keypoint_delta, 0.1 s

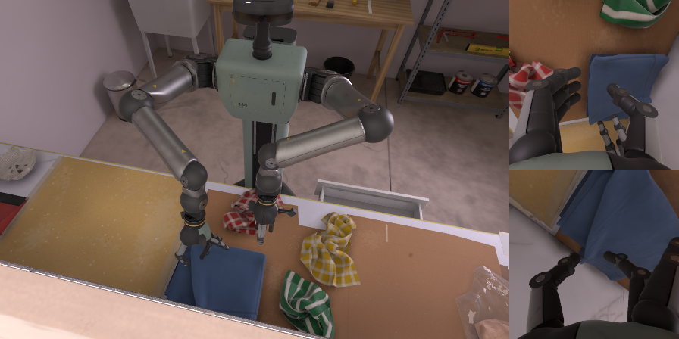R -182 972 389, -7 93 -36, 80 27 53, 35, tips 0 -31 145, 23 103 129, 0 22 146, -23 103 129. L 32 966 472, -5 97 -25, -21 -26 -94, 39, tips 0 29 145, 23 -28 147, 0 -28 147, -23 -28 147. Base. Camera 1979, 0 79 61, 100 -1 0

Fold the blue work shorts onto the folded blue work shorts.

R503502486490497498504498493t500503500i500500500m500504501r500499500 L500500500499500496501502505t500500500i500500500m500500500r500501500 B500500500
